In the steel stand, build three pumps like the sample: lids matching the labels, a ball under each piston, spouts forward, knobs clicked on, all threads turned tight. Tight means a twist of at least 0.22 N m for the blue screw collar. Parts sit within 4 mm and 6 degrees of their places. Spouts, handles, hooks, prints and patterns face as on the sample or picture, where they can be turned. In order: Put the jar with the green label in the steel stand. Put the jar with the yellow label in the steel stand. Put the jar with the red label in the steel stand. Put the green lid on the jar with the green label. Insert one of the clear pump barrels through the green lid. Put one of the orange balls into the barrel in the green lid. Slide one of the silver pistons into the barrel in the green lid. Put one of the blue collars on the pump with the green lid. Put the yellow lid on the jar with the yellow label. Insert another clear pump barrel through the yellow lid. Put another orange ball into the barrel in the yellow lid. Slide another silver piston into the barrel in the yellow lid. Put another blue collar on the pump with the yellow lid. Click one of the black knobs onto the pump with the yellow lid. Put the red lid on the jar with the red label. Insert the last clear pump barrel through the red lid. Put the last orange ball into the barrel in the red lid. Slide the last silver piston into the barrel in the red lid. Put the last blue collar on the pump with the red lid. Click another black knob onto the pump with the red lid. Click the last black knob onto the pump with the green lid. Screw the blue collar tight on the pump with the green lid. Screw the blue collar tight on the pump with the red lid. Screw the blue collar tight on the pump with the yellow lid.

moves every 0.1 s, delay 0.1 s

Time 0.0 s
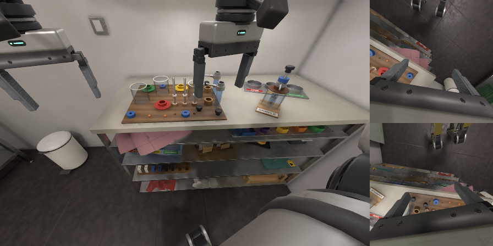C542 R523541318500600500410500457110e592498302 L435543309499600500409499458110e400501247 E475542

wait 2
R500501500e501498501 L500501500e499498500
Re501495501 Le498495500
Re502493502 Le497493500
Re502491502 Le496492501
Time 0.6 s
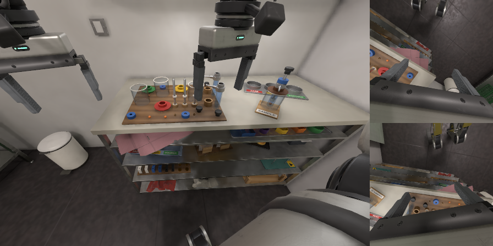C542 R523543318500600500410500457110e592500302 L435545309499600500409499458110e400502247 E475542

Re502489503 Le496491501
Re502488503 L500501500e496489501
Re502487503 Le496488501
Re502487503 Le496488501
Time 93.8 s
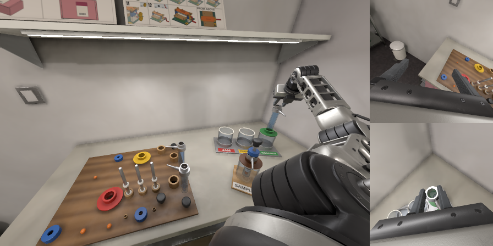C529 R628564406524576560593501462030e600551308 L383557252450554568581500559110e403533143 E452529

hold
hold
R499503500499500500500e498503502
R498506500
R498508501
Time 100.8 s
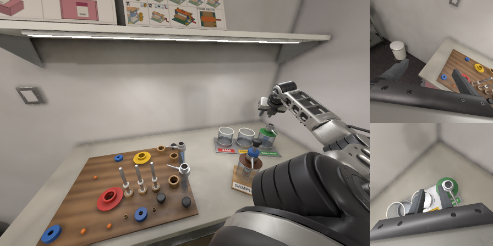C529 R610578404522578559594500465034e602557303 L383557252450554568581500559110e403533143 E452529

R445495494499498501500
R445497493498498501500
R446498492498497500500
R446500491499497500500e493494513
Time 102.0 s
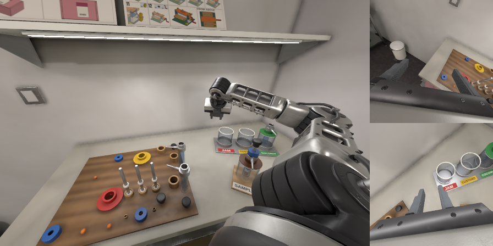C529 R539575391516580557597499475034e590545322 L383558252450554568581500559110e403533143 E452529

R450500476499498501500
R451500475499497500500
R453500473499497500500
R454500471498498501500e466482518
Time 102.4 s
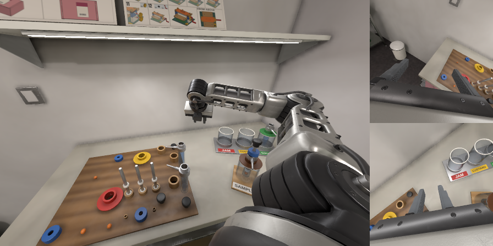C529 R517575380514581557598499478034e579539331 L383558252450554568581500559110e403533143 E452529

R455500468498498501500e464479516
R456499467499498500500e461482515
R458500465499498500500e459486513
R459501464499498500500e457488511
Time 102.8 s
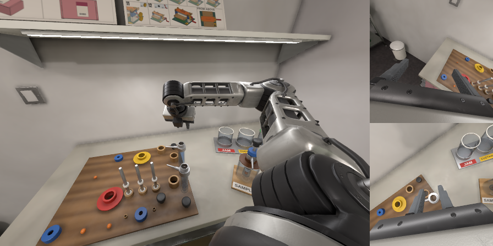C529 R497575367512582556598499481034e563531338 L383557252450554568581500559110e403533143 E452529

R460500463499497501500e455487507
R461500461
R462500460499498500500
R463501459498497500500e451482495
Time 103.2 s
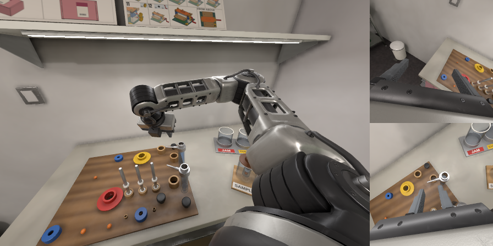C529 R480575350510583556599499484034e543526342 L383558252450554568581500559110e403533143 E452529

R464503459e452475489
R466504458499498501500e452477485
R467508458499497500500e452489485
R468512458499497500500e452499484
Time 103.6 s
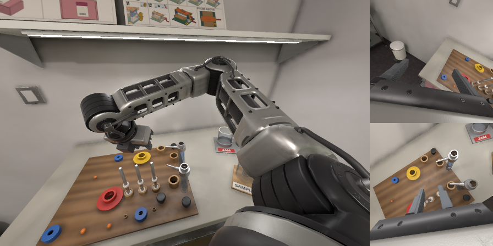C529 R464576332508583555599499487034e521517338 L383557252450554568581500559110e403533143 E452529

R470518459499498500500e453506483
R471523460499498501500e455511481
R473530463499498501500e459516481
R476536467499497501500e463521481
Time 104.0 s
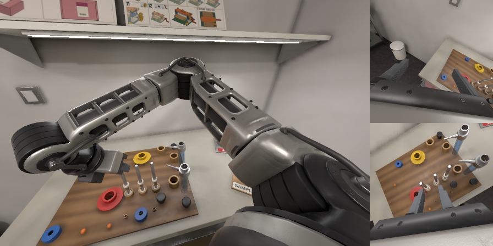C529 R451584314506584554600499491034e500519330 L383557252450554568581500559110e403533143 E452529

R481542473499497501500e469524483
R485547478499497500500
R489550484
R492550489499498501500e487535493
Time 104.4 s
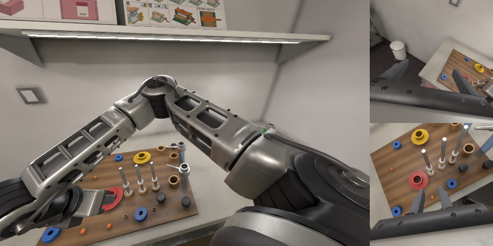C529 R442601302504585553600499494034e486529322 L383557252450554568581500559110e403533143 E452529

R496545494499498501500e493533496
R498537497499498501500
R499521499
hold
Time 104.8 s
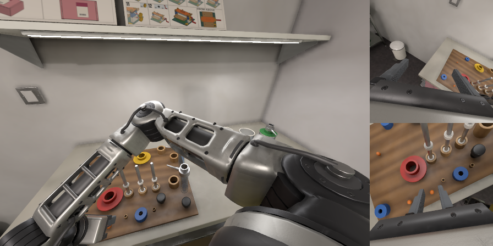C529 R440621299502585552600500497034e481543319 L383558252450554568581500559110e403533143 E452529

hold
hold
R499507500
R499514501
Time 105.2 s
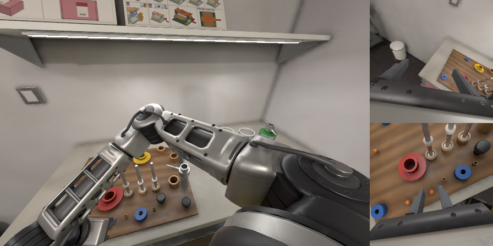C529 R440623299501585552600500497034e481544319 L383557252450554568581500559110e403533143 E452529

R499515501
R499512501
R500508500
hold
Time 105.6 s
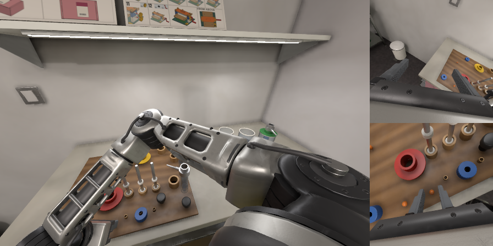C529 R439628299501585552600500497034e481548318 L383557252450554568581500559110e403533143 E452529

hold
R500499500500500500467
hold
hold
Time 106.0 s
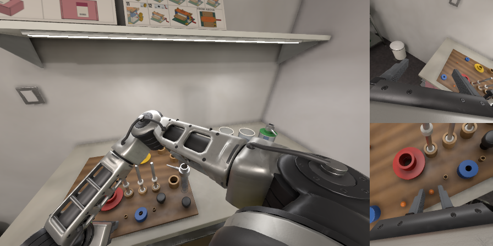C529 R439629299501585552600500497034e481548318 L383557252450554568581500559110e403533143 E452529

hold
hold
hold
R500487500
R501472501
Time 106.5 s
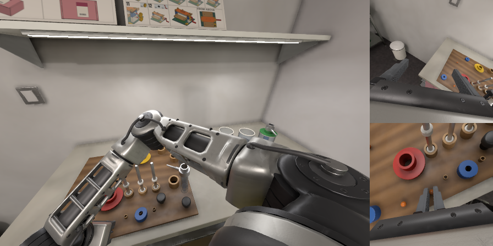C529 R439629299501585552600500497011e481548318 L383558252450554568581500559110e403533143 E452529

R504458503500501500500
R507451507500502499500
R513450512500502499500
R519453516e524467517
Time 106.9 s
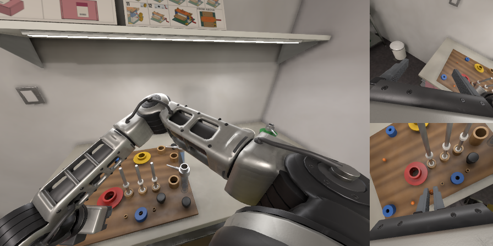C529 R441610301502585552600500496011e484538322 L383557252450554568581500559110e403533143 E452529

R524458522500502500500
R529464526
R533471530500502499500
R536477533500502499500
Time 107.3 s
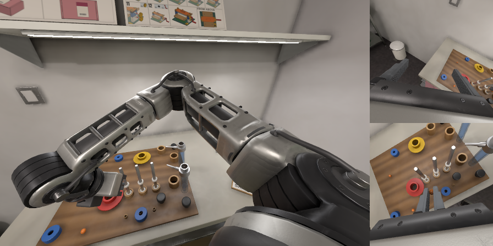C529 R453592311503586552600500494011e498525330 L383557252451554568581500559110e403533143 E452529

R539482534501502500500
R540487534501502500500
R541492535500502499500e556498512
R542495535500502499500
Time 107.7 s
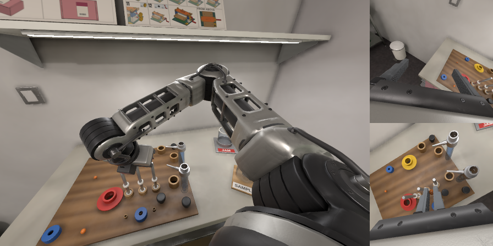C529 R470585326504585552600500491011e520522339 L383557252451554568581500559110e403533143 E452529

R542496534500502500500
R543497533500502500500
R543498533501502500500
R543498533501502500500
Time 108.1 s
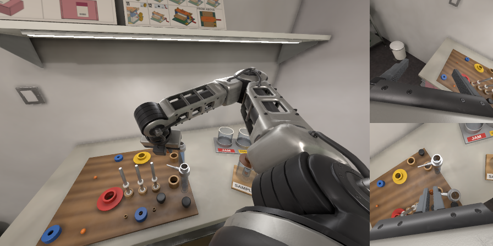C529 R488584341506586551599500489011e547525341 L383557252451554568581500559110e403533143 E452529

R544499532500502499500
R545499531500502499500
R546498530500502500500
R546497530501502500500
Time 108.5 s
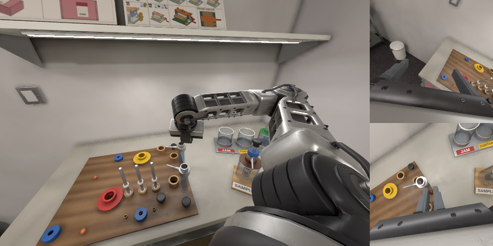C529 R508583354507586551599500486011e573535334 L383557252451554568581500559110e403533143 E452529

R546498529501502500500
R547498528e531528469
R548498527500502499500e527528470
R547498526500502499500
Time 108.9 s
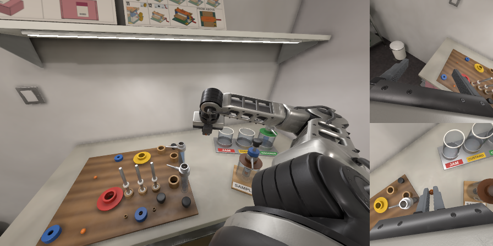C529 R528582367508586551599500483011e590547321 L383557252451554568581500559110e403533143 E452529

R548498525500502500500
R549498524501502500500
R549498523e510516479
R549498522500502499500
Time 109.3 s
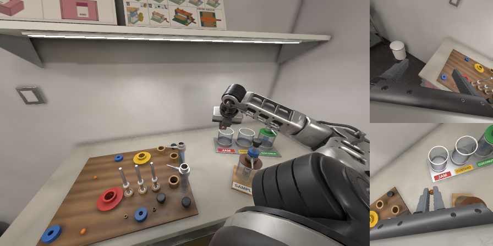C529 R549581378510585551598500480011e598556310 L383558252451554568581500559110e403533143 E452529

R549498522
R550498521501502500500e505506488
R551498520501502500500e503506491
R551498520e502503495
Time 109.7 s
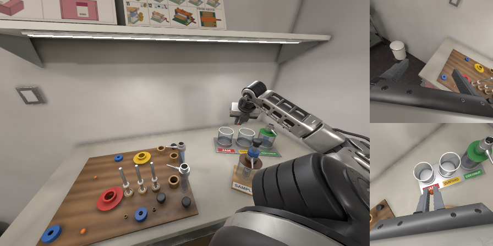C529 R571581387511585551597500478011e601560303 L383557252450554568581500559110e403533143 E452529

R551498519500502499500e501500498
R551499518e500498501
R550499518501502500500e499497504
R551500518e498496506
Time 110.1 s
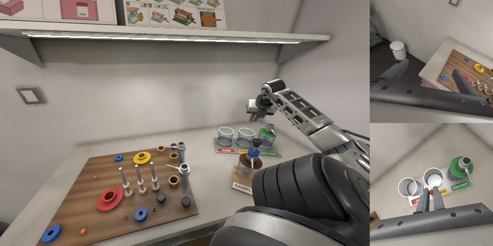C529 R594580395512586550597500476011e601560302 L383557252450554568581500559110e403533143 E452529

R551501518500502499500e496493510
R550503517500502499500e495490513
R547506516e494489516
R543510514501502499500e493490516
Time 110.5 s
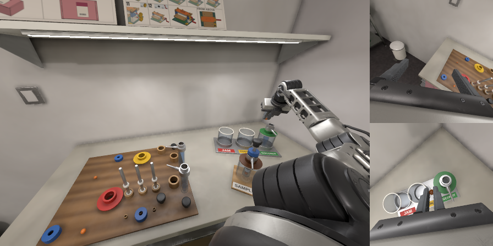C529 R616581402513586550596500473011e600558306 L383557252450554568581500559110e403533143 E452529

R528514510e495494511
R513515506e497500505
R504509503
hold
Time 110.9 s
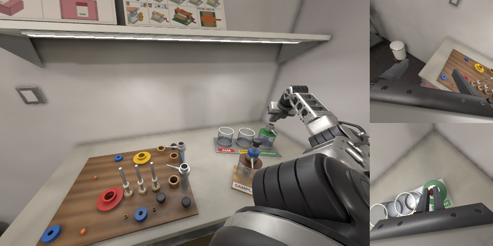C529 R627587406515585550596500472011e598555311 L383557252450554568581500559110e403533143 E452529

R499500500
hold
hold
R500503500
R500506499500500501500
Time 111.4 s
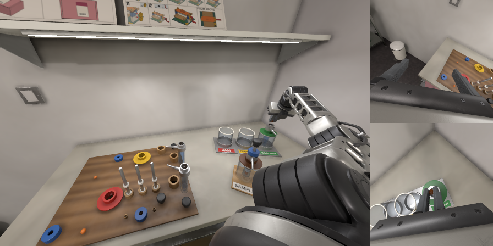C529 R627587406515585550596500472011e598555311 L383557252450554568581500559110e403533143 E452529

R500508499
R500507499
R500504500
hold
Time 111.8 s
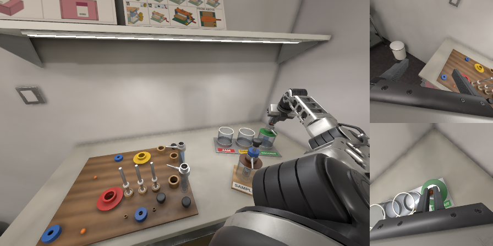C529 R627590405514585550596500472011e598556310 L383557252450554568581500559110e403533143 E452529

hold
R500500500500500500519
hold
hold
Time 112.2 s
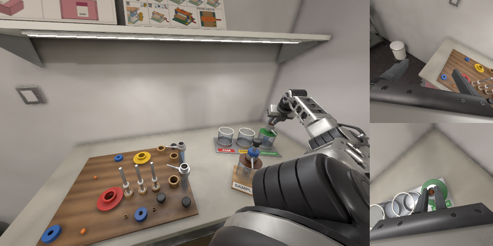C529 R627591405514585550596501472030e598556310 L383557252450554568581500559110e403533143 E452529

hold
hold
hold
hold
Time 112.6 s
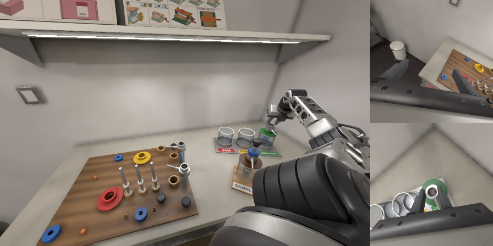C529 R627591405514585550596501472030e598556310 L383557252450554568581500559110e403533143 E452529

R495493497
R487487494500499500500
R472485488500497500500
R460486481500496500500e508514479
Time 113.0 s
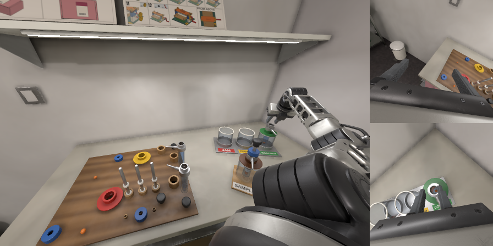C529 R624588404514585550596500472030e599557308 L383557252450554568581500559110e403533143 E452529

R453487478501495500500
R451488477501495501500
R450489477500496501500e504508486
R450489477500496501500e502507490
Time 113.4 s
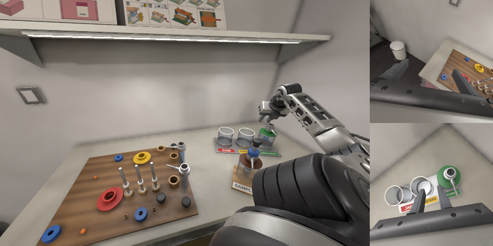C529 R605582395511584552598501479030e602562299 L383557252450554568581500559110e403533143 E452529

R450490477501495501500e501506493
R450490477501495501500e501503495
R449490477500495501500e500501500
R449490477500495500500e499499504
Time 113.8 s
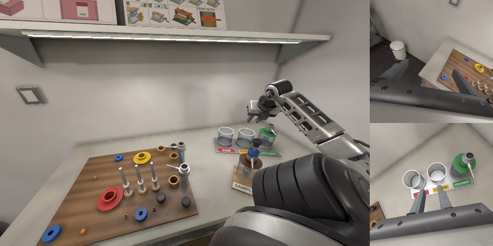C529 R584577385507584554599502485030e603564296 L383558252450554568581500559110e403533143 E452529

R449490477500495500500e498498507
R450490477501495501500e496495511
R450490477501495501500e495492515
R450490477501495500500e494490519
